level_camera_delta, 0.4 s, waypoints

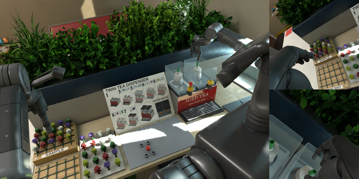R 326 533 1067, -5 100 0, -38 -2 92, 23, tips 15 21 125, 15 73 125, 7 43 74, -10 40 66, -21 39 60. L -327 357 412, 0 100 0, 51 0 -86, 96, tips 15 12 123, 21 -106 124, 4 -106 125, -13 -107 122, -28 -104 102. Base. Camera 1670, -7 56 82, 99 13 0

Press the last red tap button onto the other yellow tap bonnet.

R403501386498506506500t500500500i500500500m500500499r500500500l500500500 L500500499500500500500 B500500500
